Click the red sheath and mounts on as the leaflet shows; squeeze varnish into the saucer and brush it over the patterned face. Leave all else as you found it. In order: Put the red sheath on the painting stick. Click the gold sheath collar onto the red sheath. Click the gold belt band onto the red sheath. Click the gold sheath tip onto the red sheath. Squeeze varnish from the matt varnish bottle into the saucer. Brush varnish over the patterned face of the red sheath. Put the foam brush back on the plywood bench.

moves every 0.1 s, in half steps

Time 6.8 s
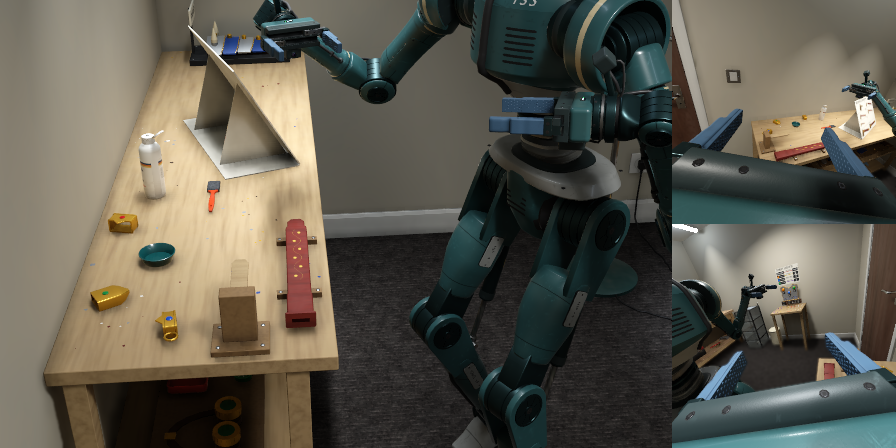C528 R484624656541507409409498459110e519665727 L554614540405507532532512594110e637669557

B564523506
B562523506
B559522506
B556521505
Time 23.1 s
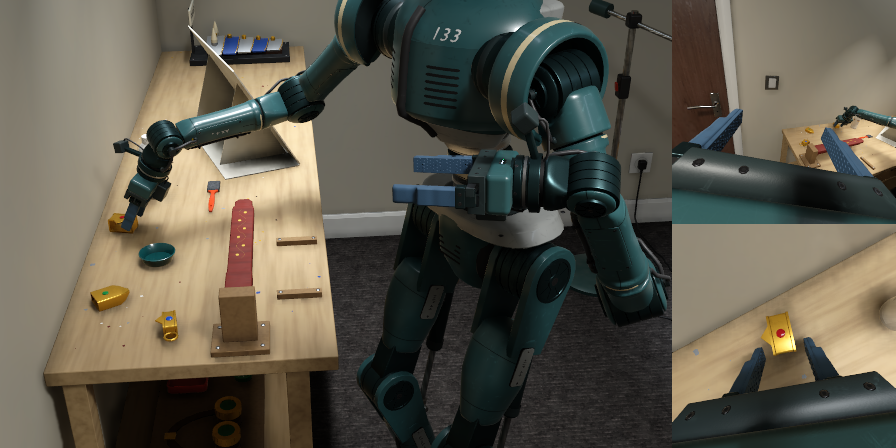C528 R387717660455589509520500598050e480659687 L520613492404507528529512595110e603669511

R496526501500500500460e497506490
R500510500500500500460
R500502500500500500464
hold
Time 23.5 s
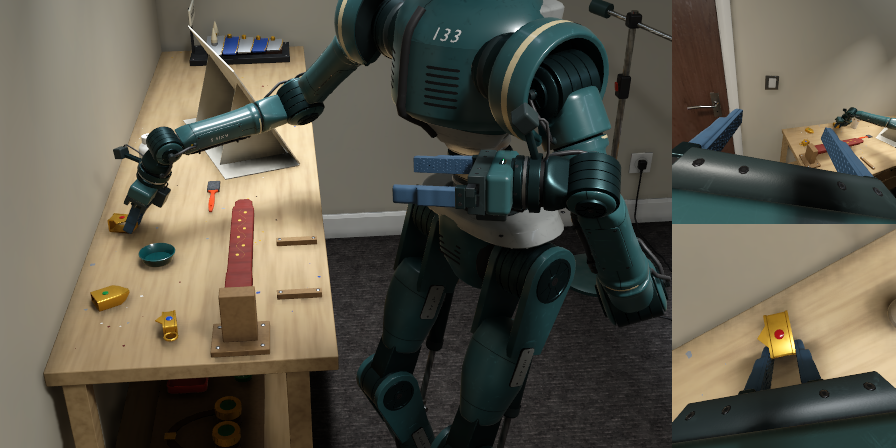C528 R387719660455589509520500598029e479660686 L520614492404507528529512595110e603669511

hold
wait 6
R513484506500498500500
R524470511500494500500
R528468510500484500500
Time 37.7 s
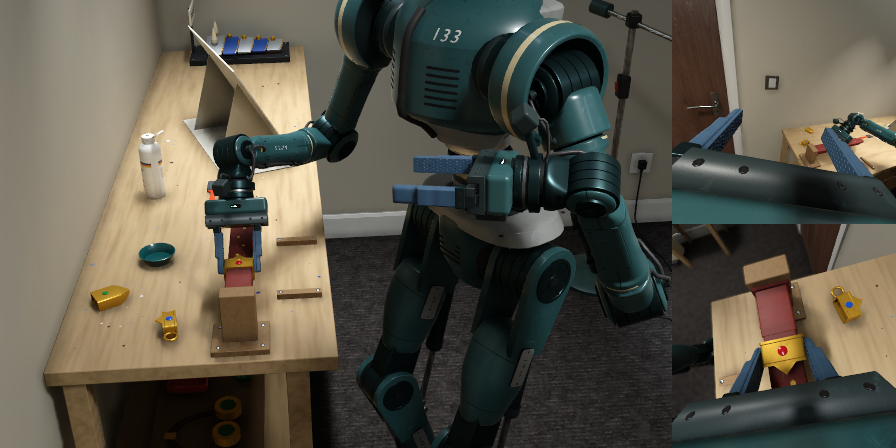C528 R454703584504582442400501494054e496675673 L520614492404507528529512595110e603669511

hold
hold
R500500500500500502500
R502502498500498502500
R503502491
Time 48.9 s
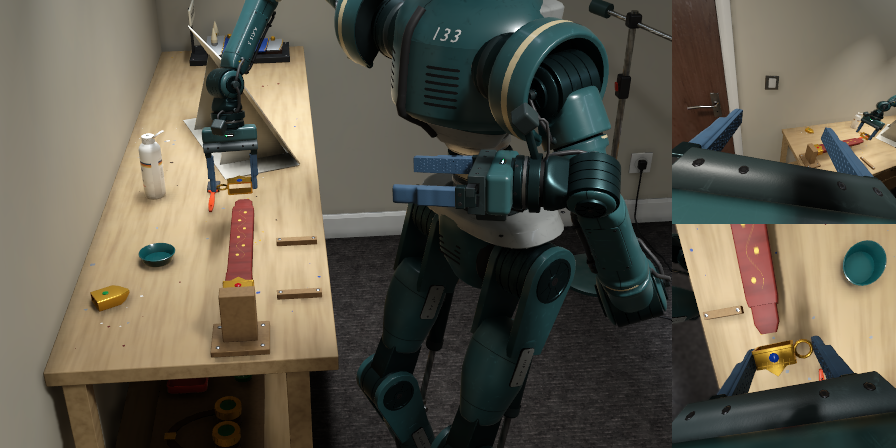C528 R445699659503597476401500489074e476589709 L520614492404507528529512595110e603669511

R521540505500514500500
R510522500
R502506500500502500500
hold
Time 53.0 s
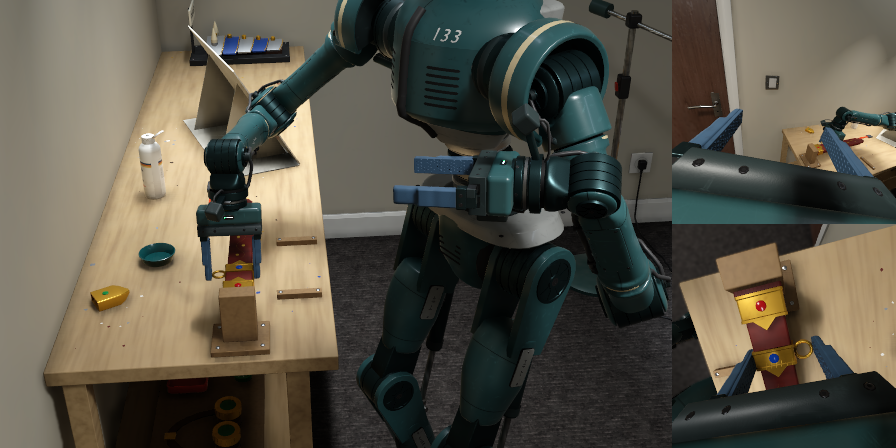C528 R451703581500597477400499493074e465658667 L520614491404507528529512595110e603669511

hold
R499500506500498500520
hold
hold
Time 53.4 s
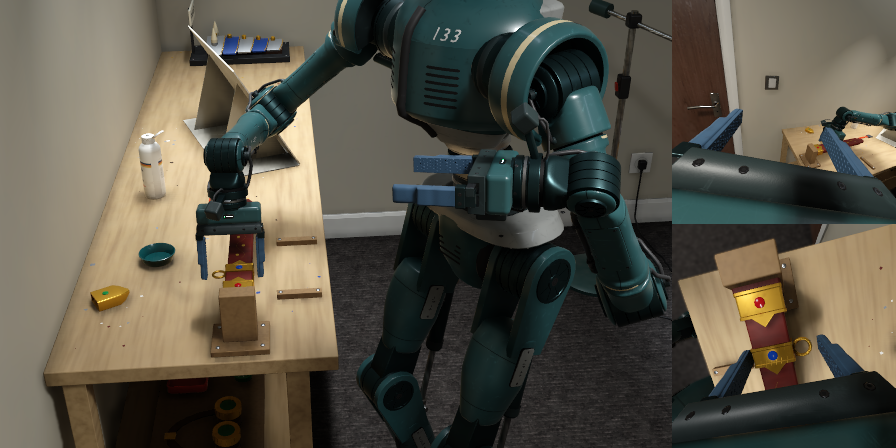C528 R451703582500597477400499493093e465658667 L520613492404507528529512595110e603669511

hold
hold
hold
R500490502
R501472504
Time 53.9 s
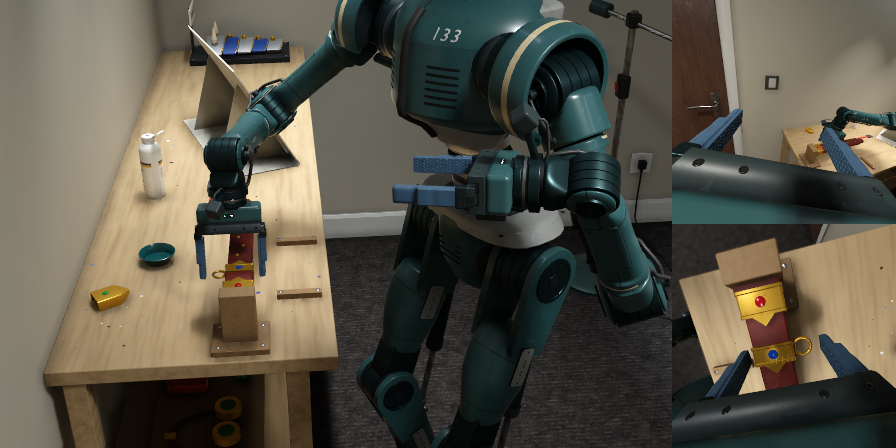C528 R451703582501597477400499492094e465658668 L520614492404507528529512595110e603669511

R491452505500502500497
R473440508498506500500
R455444511498516498496
R439458511496528499500
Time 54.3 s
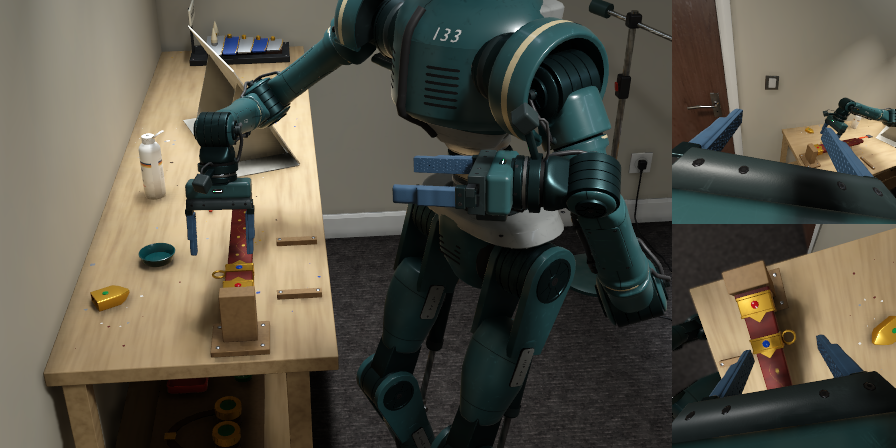C528 R445691584499597476400499498087e462654669 L520614492404507528529512595110e603669511

R429470511494534501495
R423480512494536501500
R423486512494536501495
R421492512494536501500
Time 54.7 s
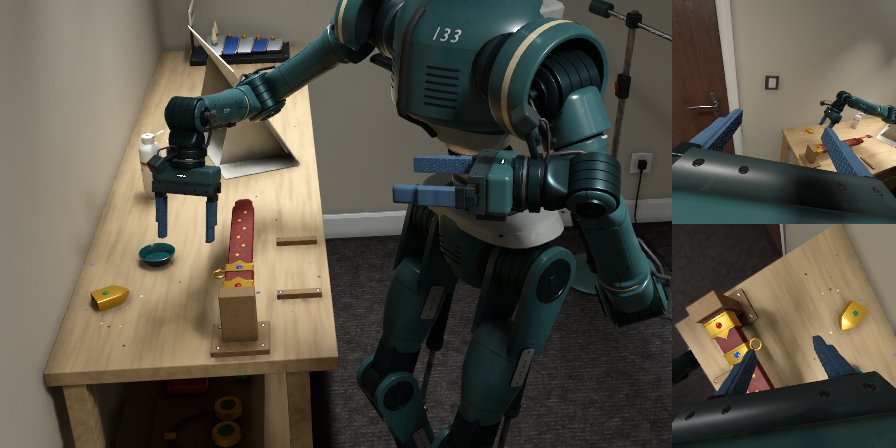C528 R429686586492596472403500525077e460651670 L520614492404507528529512595110e603669511

R421498512494536503496
R421506510494536503500
R425516510494536503500
R426524507495536505500
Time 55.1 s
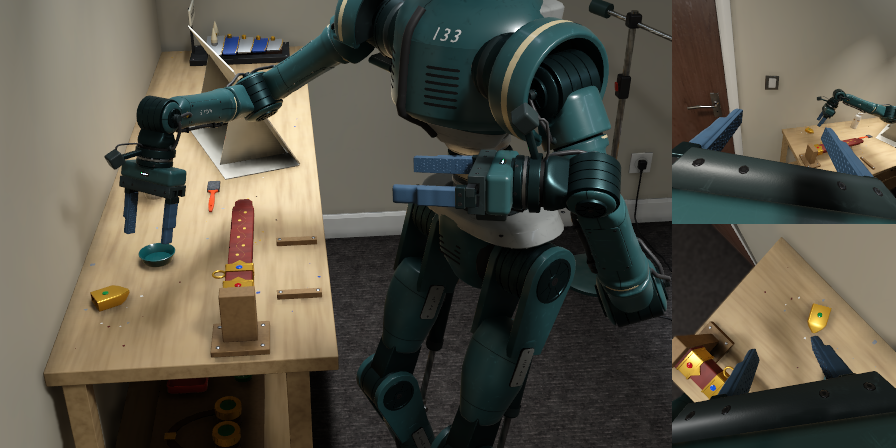C528 R411687589484594472414500551073e458650667 L520614492404507528529512595110e603669511

R428534507495536505500
R434544506495536505500
R444552505497536505500
R456560503497534507500
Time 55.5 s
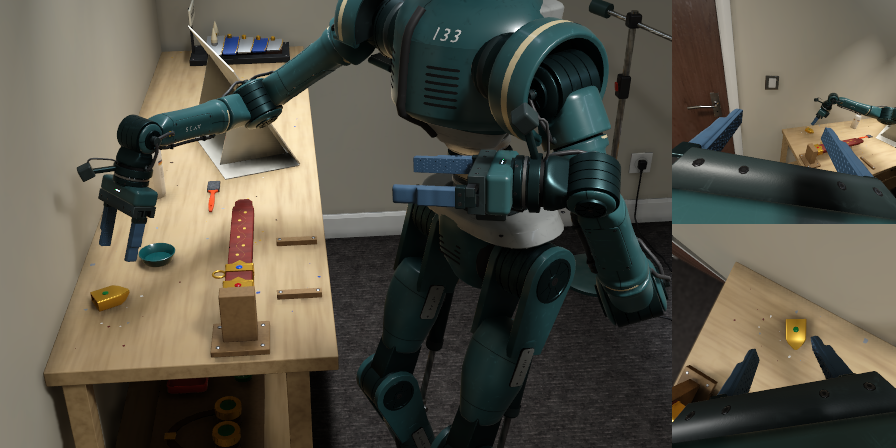C528 R397696590473593474431500573073e459653662 L520614492404507528529512595110e603669511

R466560501497530507500
R478550501497522505500
R488534500498512502500
hold
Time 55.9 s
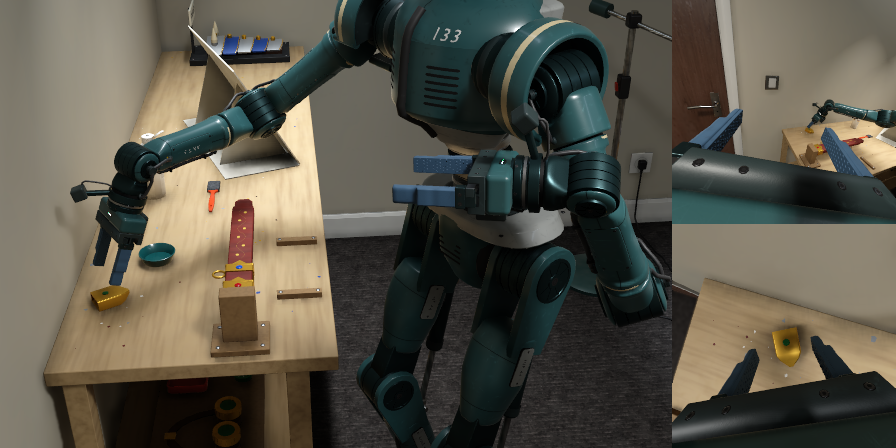C528 R391707591467592478445500583073e460656658 L520614492404507528529512595110e603669511

hold
hold
hold
R497516496500502500500
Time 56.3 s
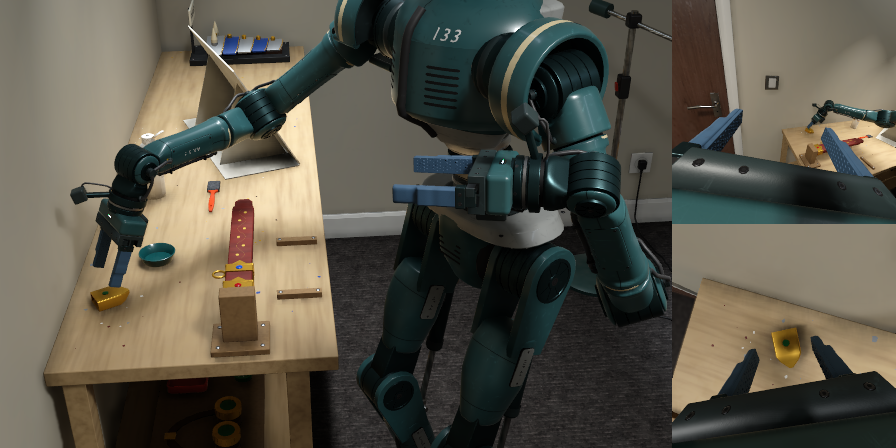C528 R391707590466592478445500584073e460656658 L520614492404507528529512595110e603669511

R493532493500504502500
R491542493
R491544495498502500460
R493540495498500500460
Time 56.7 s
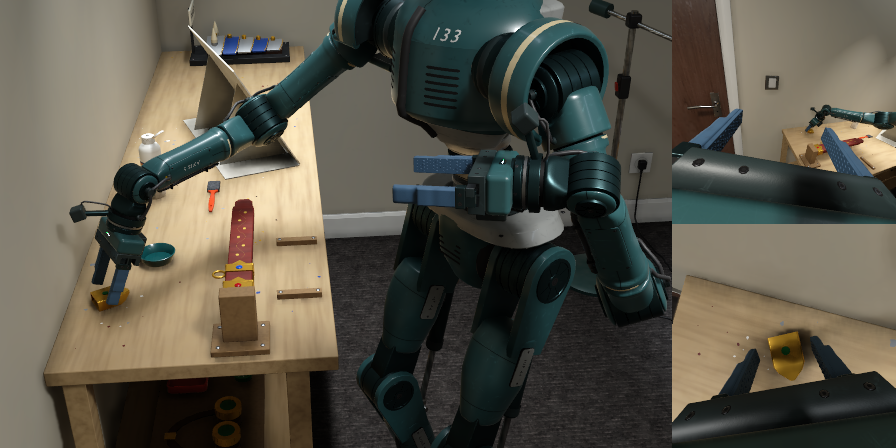C528 R389717589466591478447500585067e461658654 L520614492404507528529512595110e603669511

R495530495500500500460
R498516498500500500460
R500504500500500500460
R500502502500500500460
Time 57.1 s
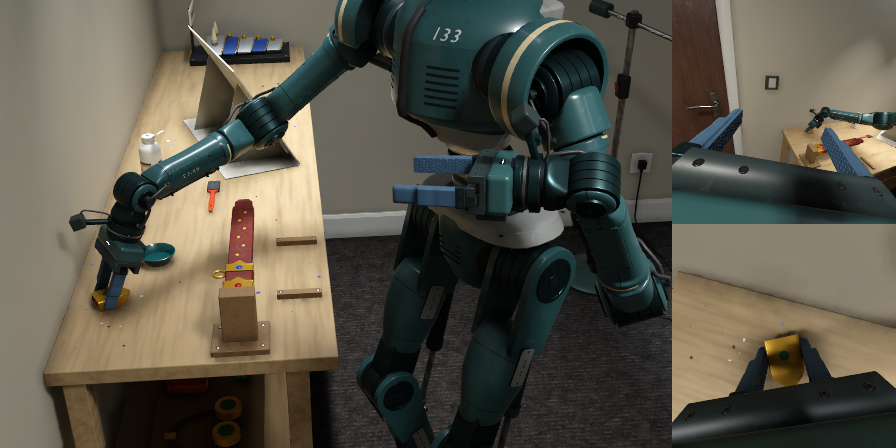C528 R389720589466591478447500585043e461658652 L520614492404507528529512595110e603669511

R500502500500500500490
R500502500500500500490
R500502500500500500490
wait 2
R510488513e509508519
R523472529
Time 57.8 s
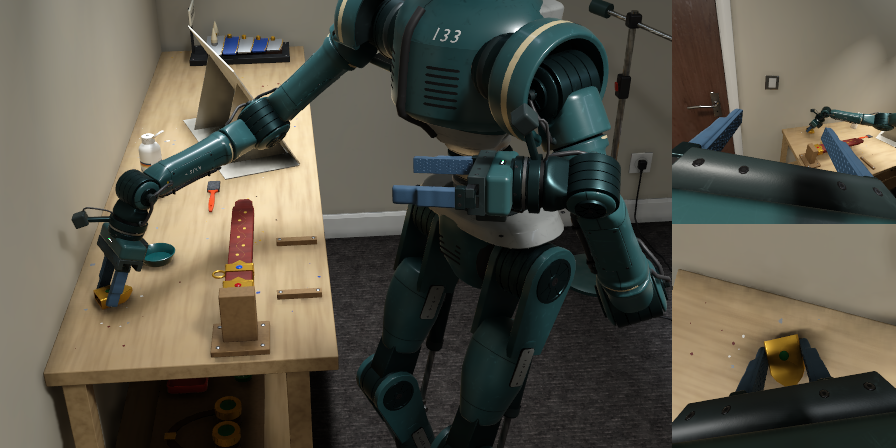C528 R390718590466591478447500585043e462659654 L520614492404507528529512595110e603669511

R534458549500488500500
R546450564500476500500
R554450575500468500500
R559452578500464498500
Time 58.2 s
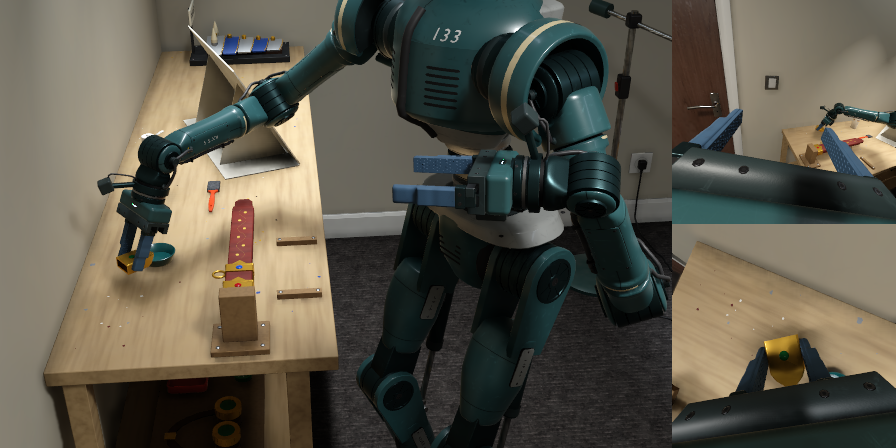C528 R401708605469591472432499573043e466656674 L520614492404507528529512595110e603669511

R561456580500464498500
R561458582500464498500
R563460581500464498500
R563462581500466498500
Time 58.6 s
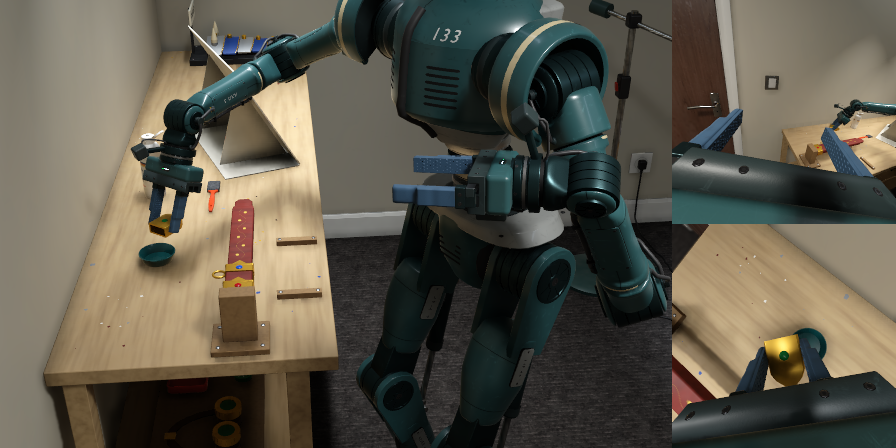C528 R415698623478591465415500553043e472641698 L520614492404507528529512595110e603669511

R555470570500470498500
R546478560500474498500
R543482554500476500500
R547484554498476500500
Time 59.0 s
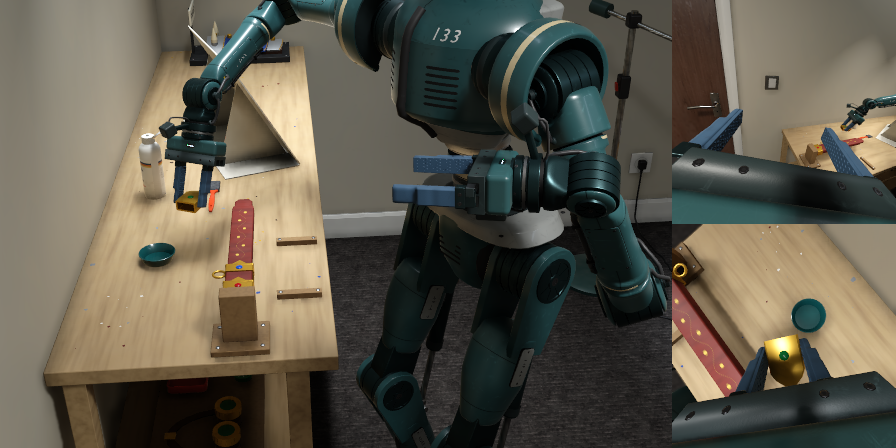C528 R426694636486591461406500534043e474612710 L520613492404507528529512595110e603669511

R547486556500476498500
R546486564500476498500
R556492572500472500500
R565504581500468500500
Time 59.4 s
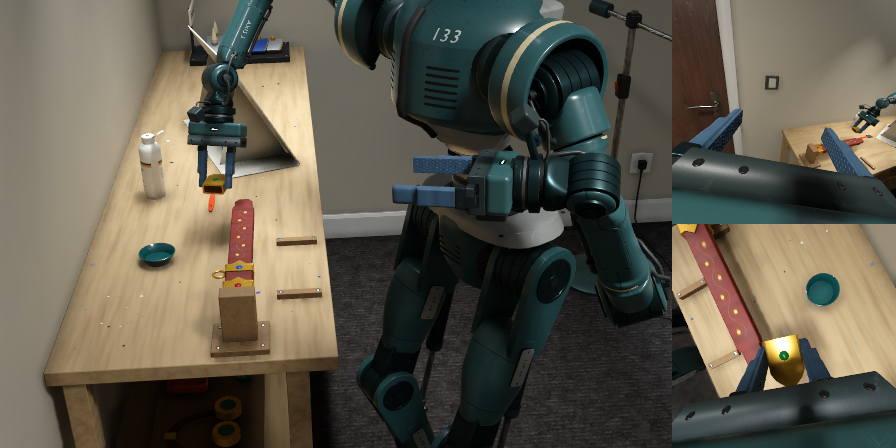C528 R435692649492591460402500518043e474586707 L520614492404507528529512595110e603669511

R565526571500468500500
R559544554500470500500
R541550532502476498500
R522544513502486498500
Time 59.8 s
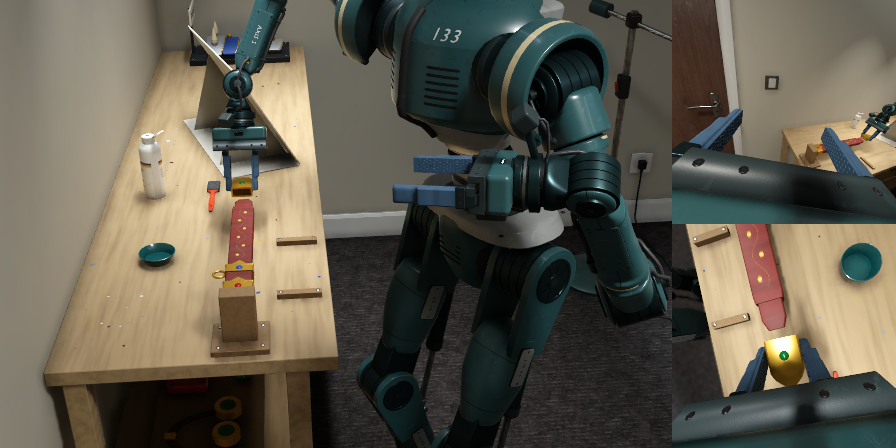C528 R448701661502591459400500496043e479587711 L520614492404507528529512595110e603669511

R511526504500494500500
R504508499500498500500
hold
hold
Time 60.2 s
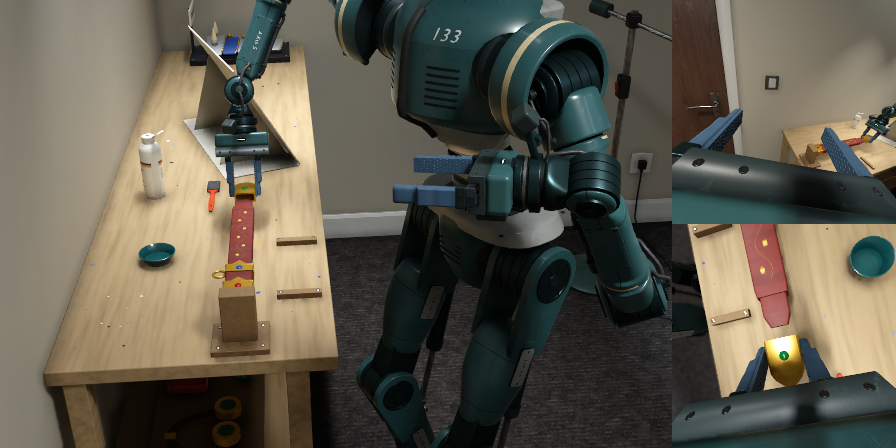C528 R449703661503591459400500494043e478590711 L520614492404507528529512595110e603669511

hold
R498498488500500502500
R498498474498500502500
R501498465
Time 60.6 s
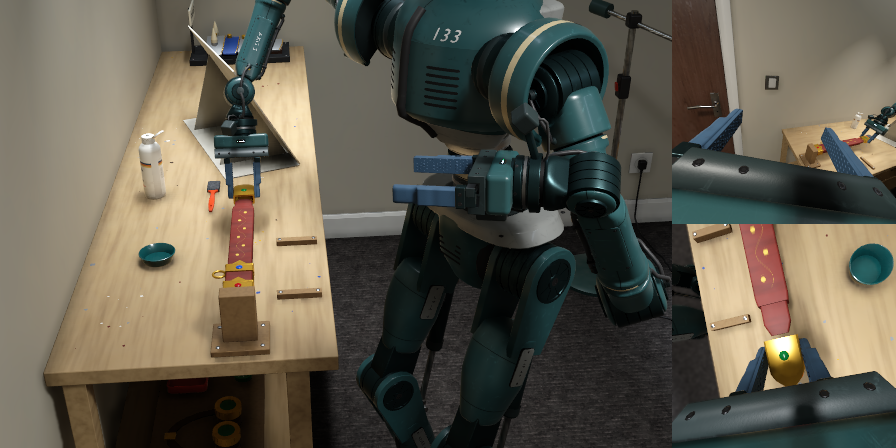C528 R448703658502591459400499494043e478591711 L520614492404507528529512595110e603669511

R502498463
R502500463
R502500463
R501500465
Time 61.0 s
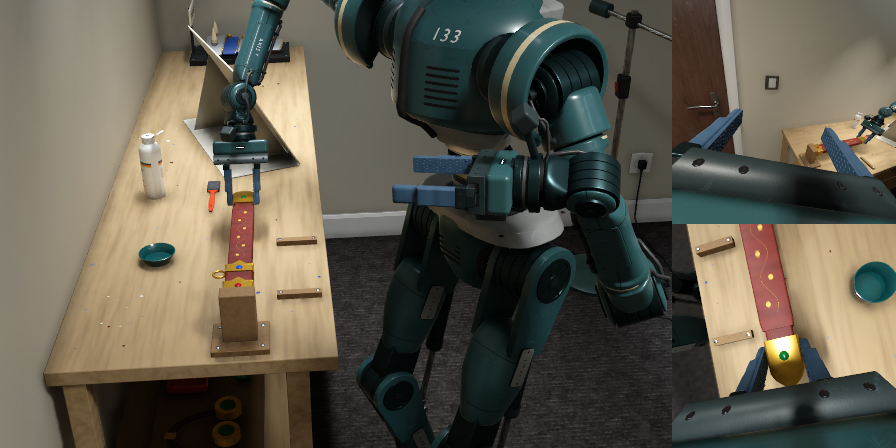C528 R449703649502591459400499494043e475593710 L520614492404507528529512595110e603669511

R501500469
R502498471
R502498471
R502498471
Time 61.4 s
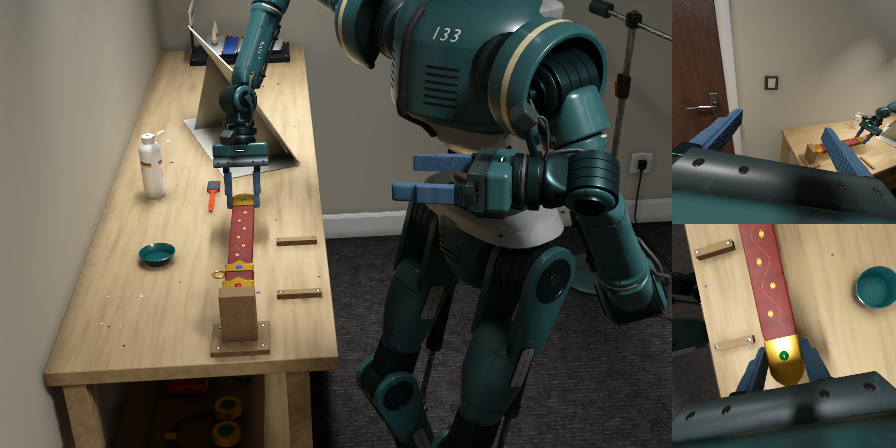C528 R449703647502592461400500494043e475595710 L520613493404507528529512595110e602669511

hold
hold
R501498482
R501498492494500501500
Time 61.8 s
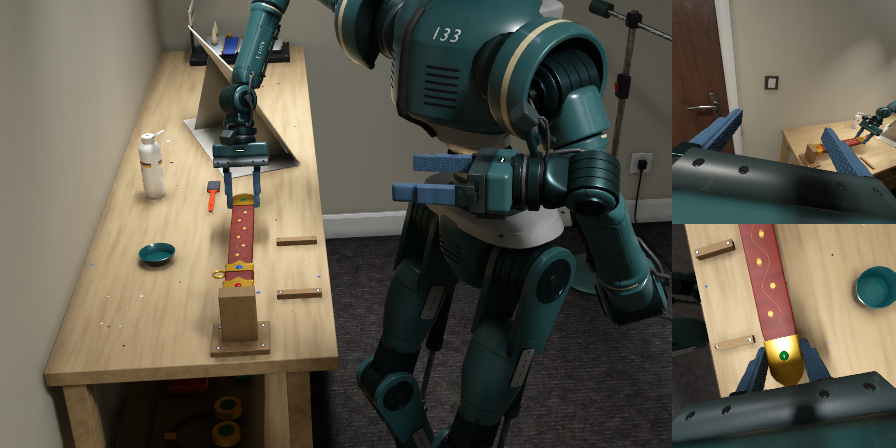C528 R449703647502592460400500494043e474595710 L520613492404507528529512595110e603669511

R498498500
R497498507
R497498509
R497498509498500502500
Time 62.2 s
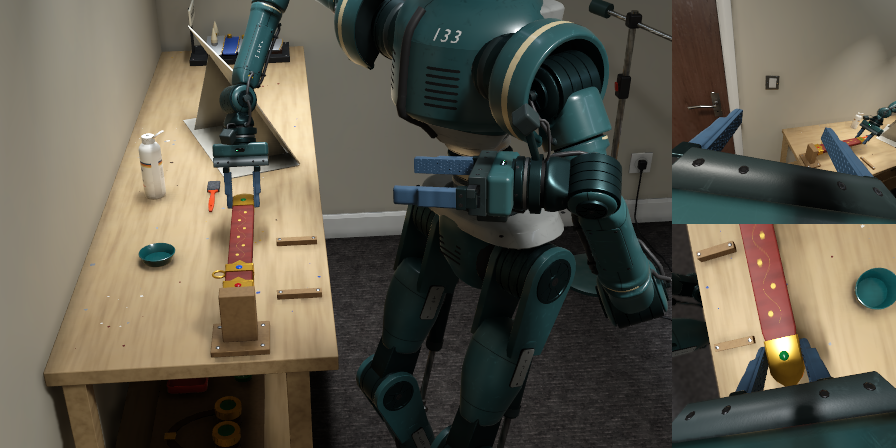C528 R449703647502591459400499494043e475594710 L520614491404507528529512595110e603669511

hold
hold
R497498509500500502520
hold
hold
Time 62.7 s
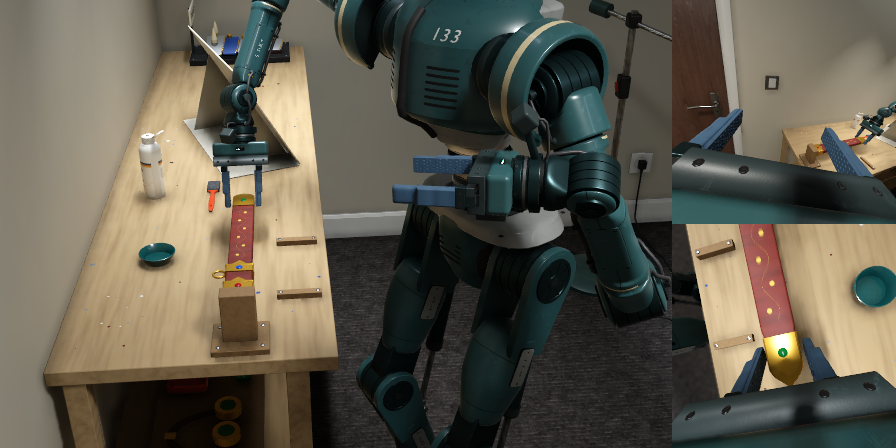C528 R449702648501591459400499494056e475594710 L520613492404507528529512595110e603669511

hold
R500498500
R501482504
R499460506
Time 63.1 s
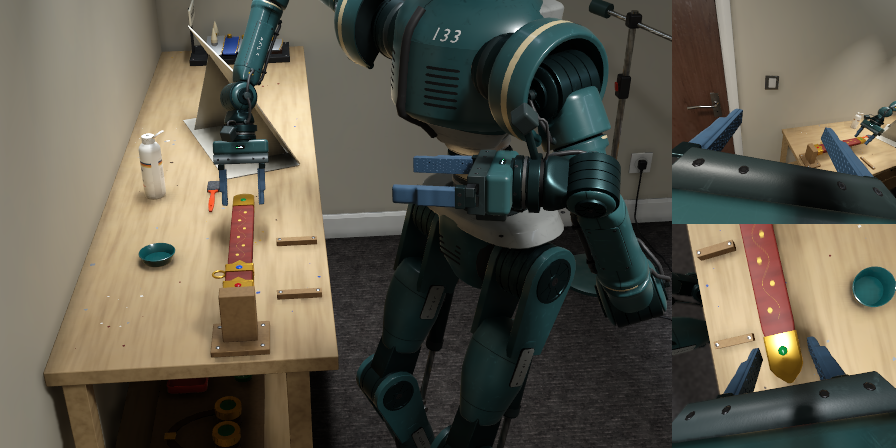C528 R449701649501591459400499494063e475592710 L520614492404507528529512595110e603669511

R497436509498508498500
R494422511494516499504
R489428510490524502500
R489444508488530500503
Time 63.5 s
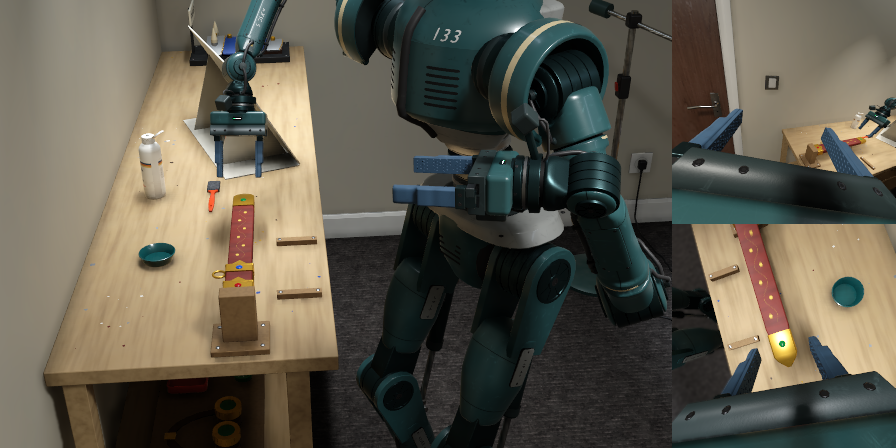C528 R448685651496589455400498506067e483578710 L520614492404507528529512595110e603669511

R487450508488534500500
R485452510488534502500
R484452513488534504500
R482454515488534504504
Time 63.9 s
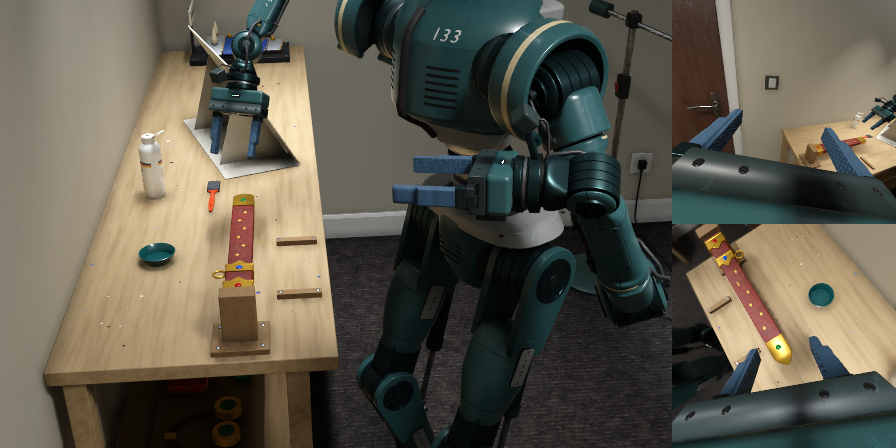C528 R444674653482585450405499531069e493572712 L520614492404507528529512595110e603669511

R477456520488536504500
R473460522488536504500
R470466527491534505500
R466474531491534507504
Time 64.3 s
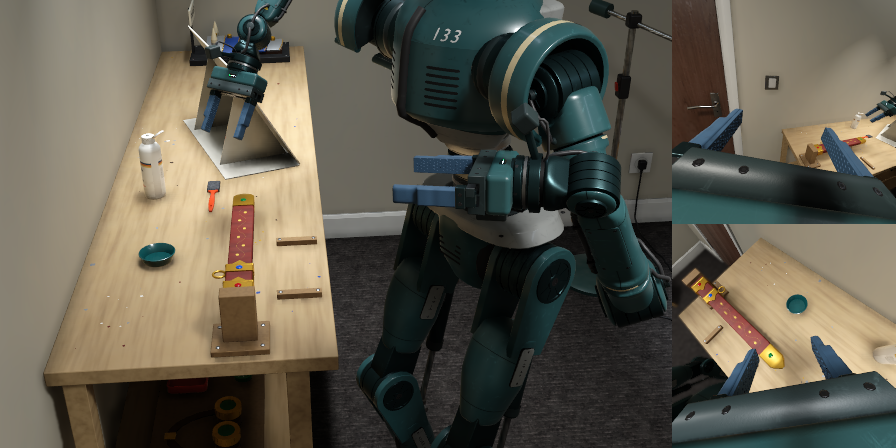C528 R439665659466580450417499556073e503568713 L520614492404507528529512595110e603669511

R461488536491534509500
R459500539491534507500
R461510536491534507500
R463516534491536509503
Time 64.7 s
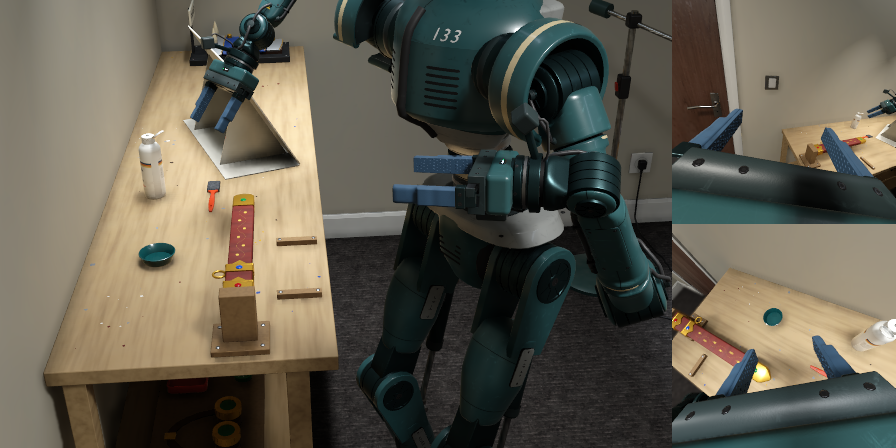C528 R430665667449574456435500576077e506572715 L520614492404507528529512595110e603669511

R465524534494536511500
R465528534496534511500
R466530531496534511500
R470532529496534511500
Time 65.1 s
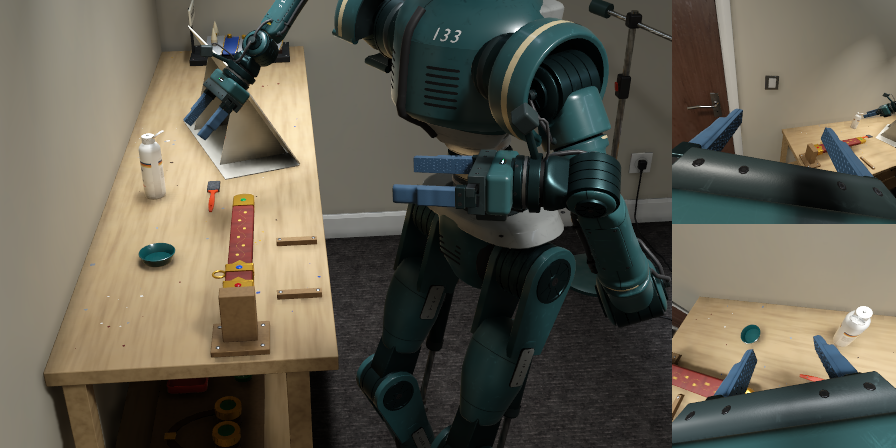C528 R423670673435568467454499589080e504579718 L520614492404507528529512595110e603669511

R472534529496536511500
R472536527496536513503
R474536526498534512500
R474536526500534512500
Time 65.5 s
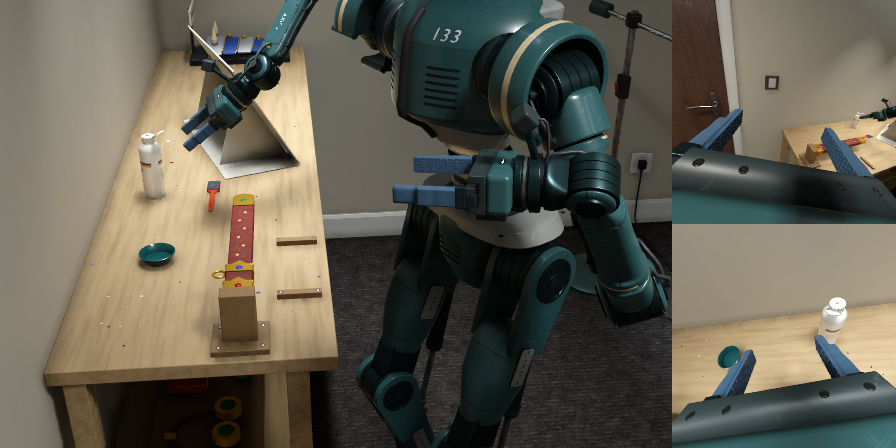C528 R416678680421560487483500599083e497589719 L520614492404507528529512595110e603669511

R476538526500534512500
R476540526500536512500
R478540526500536512500
R478540526502534512500
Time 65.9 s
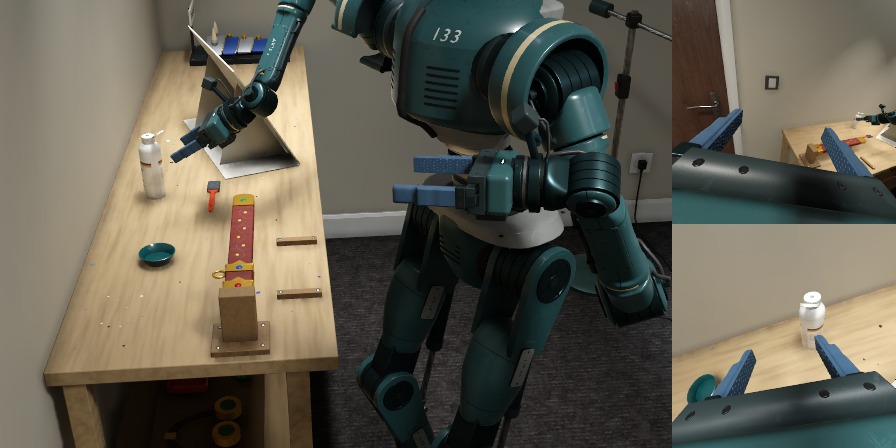C528 R411687686415552509510500599083e486599717 L520614492404507528529512595110e603669511

R479540523504534512500
R481540523504536512500
R481540523504536512500
R481542523503534510500
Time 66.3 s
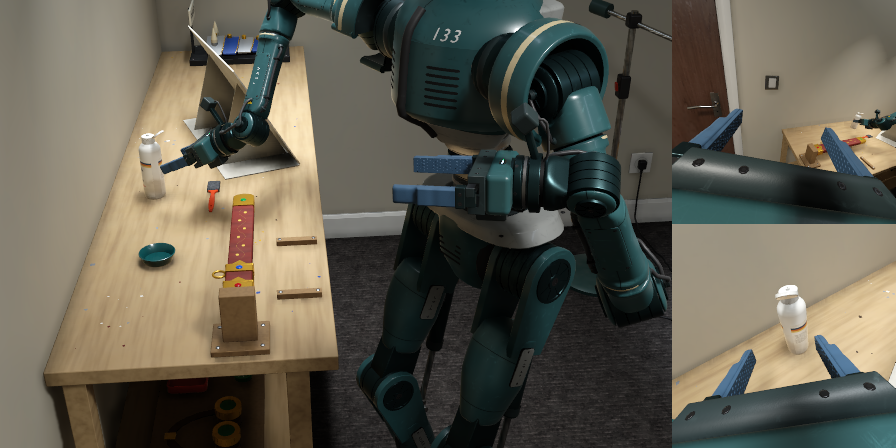C528 R406696691416544533536500593083e474611710 L520614492404507528529512595110e603669511

R483540519503528508500
R486532514503522508500
R493518507503512504500
hold
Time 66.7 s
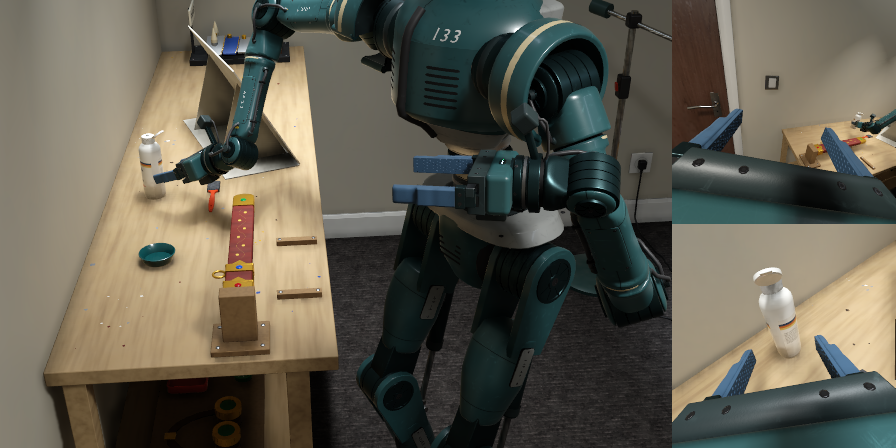C528 R403703694421539547551500586083e468619704 L520614492404507528529512595110e603669511

hold
R489502510
R474506518
R463510524
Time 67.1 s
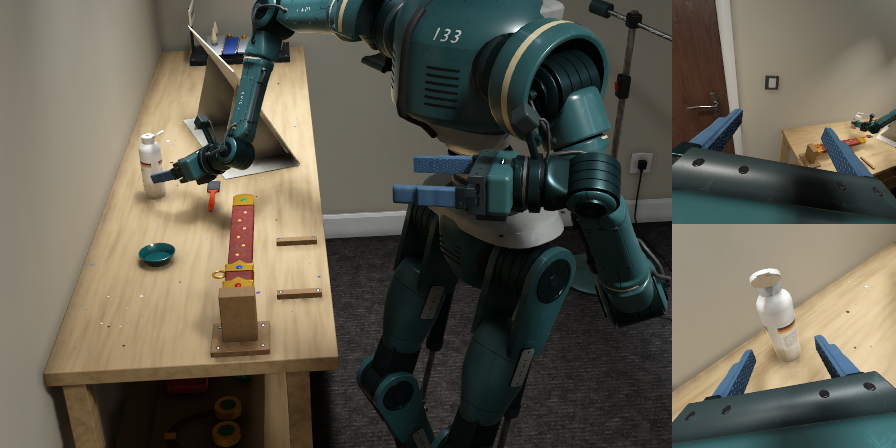C528 R400704697421539547551500586083e467619704 L520614492404507528529512595110e603669511

R458510527
R454510529
R456510529500500500497
R465508524
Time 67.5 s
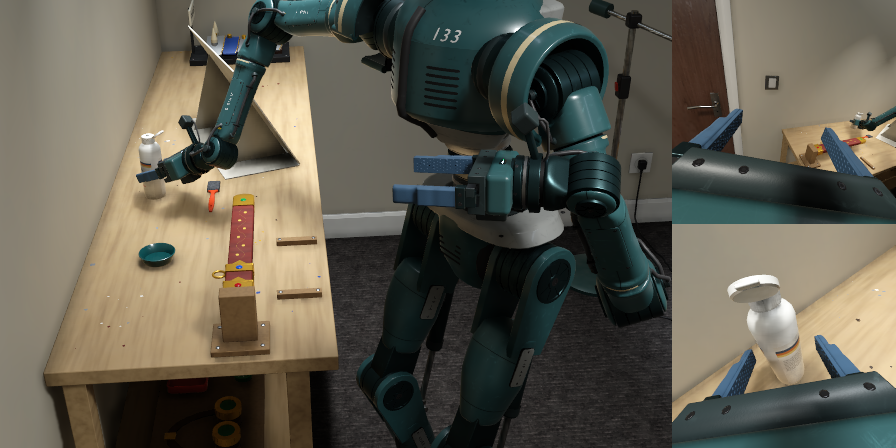C528 R391706703421539547551500586080e466621702 L520614492404507528529512595110e603669511

R474506516500500498497
R487502508
R496500503500500500497
hold
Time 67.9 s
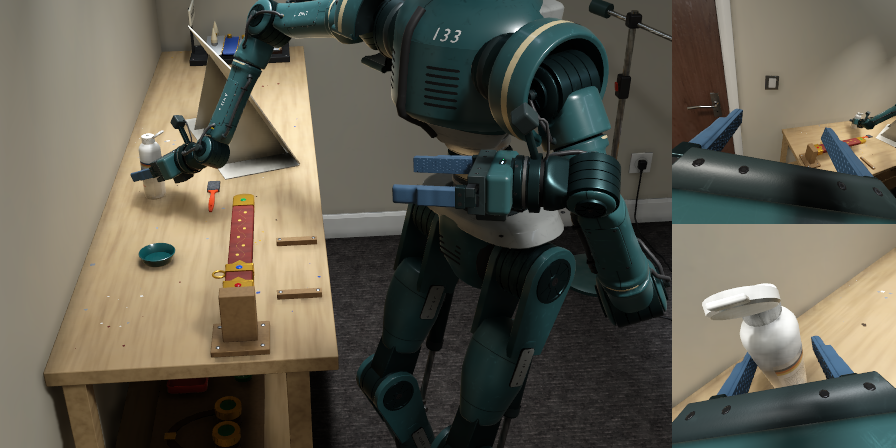C528 R387707705421539547551500586074e465622701 L520614492404507528529512595110e603669511

R500500500500500500497
hold
R500500500500500500497
hold
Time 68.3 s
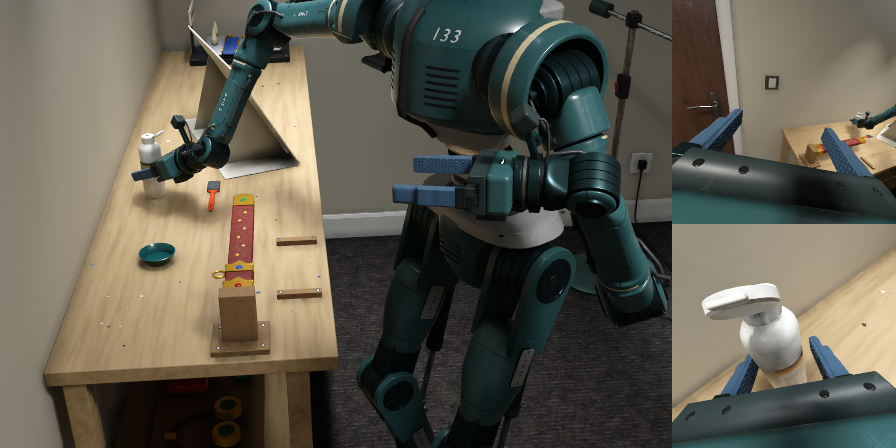C528 R387707705421539547551500586068e465622701 L520614492404507528529512595110e603669511

R500500500500500500497
hold
R500500500500500500497
hold
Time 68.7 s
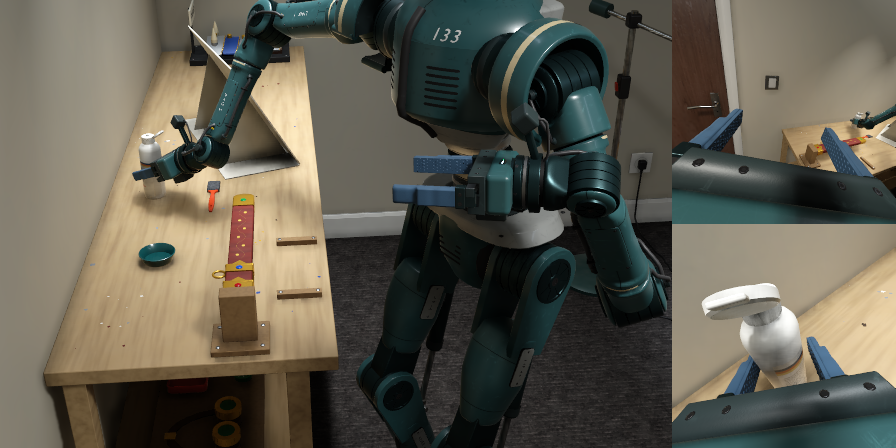C528 R387707705421539547551500586062e465622701 L520614492404507528529512595110e603669511

R500500500500500500497
hold
R500500500500500500497
hold
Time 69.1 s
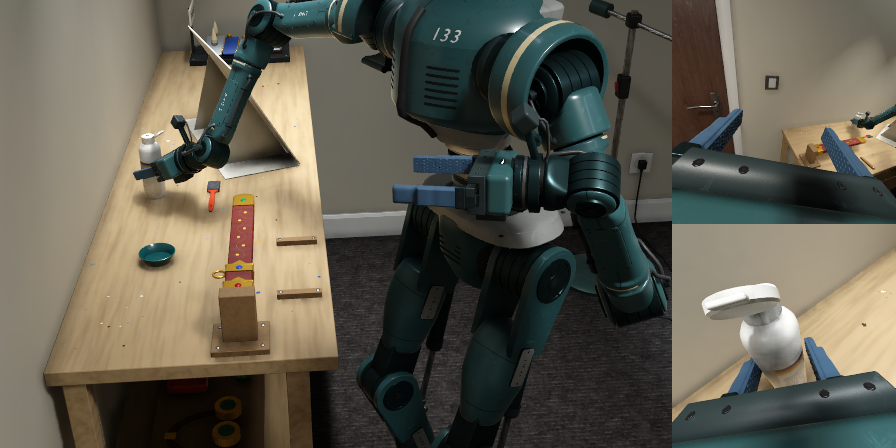C528 R387707705421539547551500586056e465622701 L520614492404507528529512595110e603669511

R500500500500500500497
hold
R500500500500500500497
hold
